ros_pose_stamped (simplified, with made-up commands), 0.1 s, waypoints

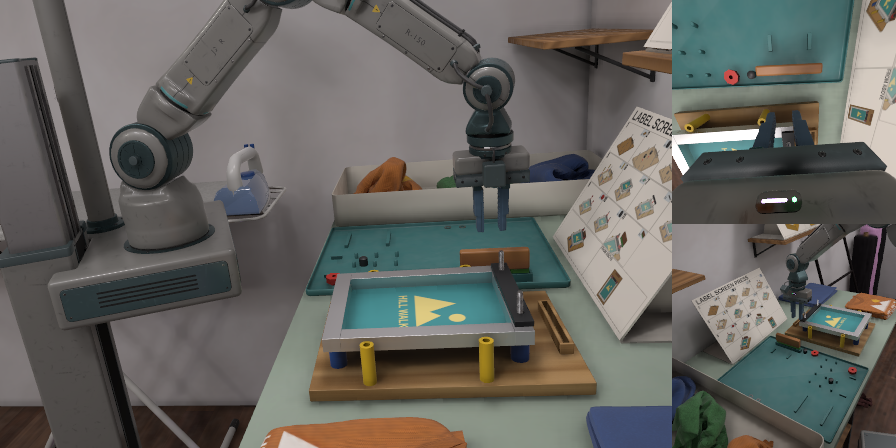R 580 -247 939, 3 7 -100, 94 -34 1, 24. Base. Camera 148 -1045 1256, 20 93 -32, 96 -25 -10
pose: {position: {x: 0.5799, y: -0.2475, z: 0.9392}, orientation: {x: -0.817, y: -0.576, z: -0.033, w: 0.019}}
gripper: {position: 0.0238}
base: {forward: 0.0000, left: 0.0000, turn_left: 0.000}

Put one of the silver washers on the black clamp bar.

pose: {position: {x: 0.6078, y: -0.1621, z: 0.9227}, orientation: {x: -0.816, y: -0.575, z: -0.044, w: 0.025}}
base: {forward: 0.0001, left: 0.0000, turn_left: 0.000}
